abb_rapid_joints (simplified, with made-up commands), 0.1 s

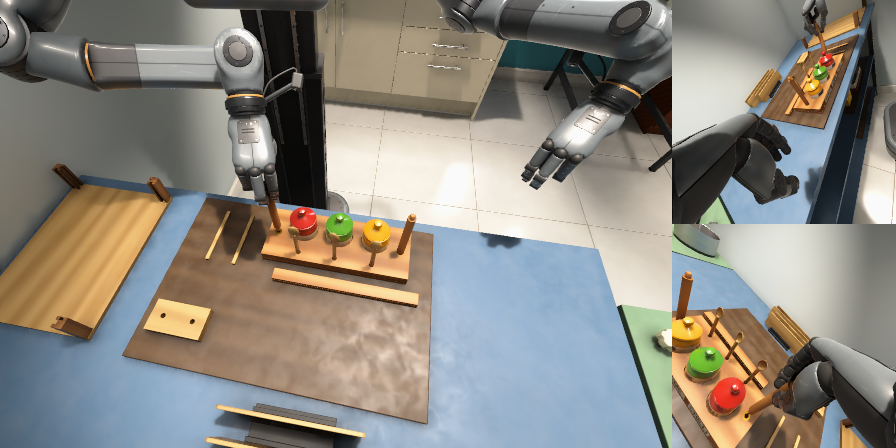R joints 52 37 -90 126 6 -88 97, 417 46 177, 11 1 -99, 98 17 11, 6, tips 17 34 123, 24 54 124, 6 59 124, -13 42 57. L joints -19 44 38 102 82 -91 -61, 355 551 189, 0 1 -100, -72 70 1, 32, tips 17 -23 123, 26 -71 124, 6 -71 124, -13 -40 66. Torso joints 814. Base. Camera 785 184 631, -55 -2 -83, -4 100 0
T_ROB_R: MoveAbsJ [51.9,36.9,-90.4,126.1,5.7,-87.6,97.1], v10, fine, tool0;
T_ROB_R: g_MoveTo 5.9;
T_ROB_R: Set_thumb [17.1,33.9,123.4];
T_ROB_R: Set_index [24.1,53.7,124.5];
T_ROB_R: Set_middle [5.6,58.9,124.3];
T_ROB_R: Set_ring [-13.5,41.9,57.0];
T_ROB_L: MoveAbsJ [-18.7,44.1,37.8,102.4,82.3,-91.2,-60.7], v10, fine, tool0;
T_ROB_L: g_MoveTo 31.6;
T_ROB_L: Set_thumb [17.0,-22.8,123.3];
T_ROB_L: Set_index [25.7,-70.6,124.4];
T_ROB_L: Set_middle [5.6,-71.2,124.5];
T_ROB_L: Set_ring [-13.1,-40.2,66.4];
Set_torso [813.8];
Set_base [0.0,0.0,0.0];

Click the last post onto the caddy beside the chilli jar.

T_ROB_R: MoveAbsJ [52.0,36.6,-90.0,125.8,7.1,-87.7,96.6], v20, fine, tool0;
T_ROB_R: g_MoveTo 0.0;
T_ROB_R: Set_thumb [17.8,45.0,119.5];
T_ROB_R: Set_index [23.1,48.3,122.5];
T_ROB_R: Set_middle [5.6,52.4,122.1];
T_ROB_R: Set_ring [-13.2,41.2,57.4];
T_ROB_L: MoveAbsJ [-18.7,44.1,37.8,102.3,82.3,-91.2,-60.7], v10, fine, tool0;
T_ROB_L: g_MoveTo 31.8;
T_ROB_L: Set_thumb [17.1,-22.0,123.8];
T_ROB_L: Set_index [26.1,-70.5,124.4];
T_ROB_L: Set_middle [5.6,-71.2,124.4];
T_ROB_L: Set_ring [-13.3,-40.7,66.6];
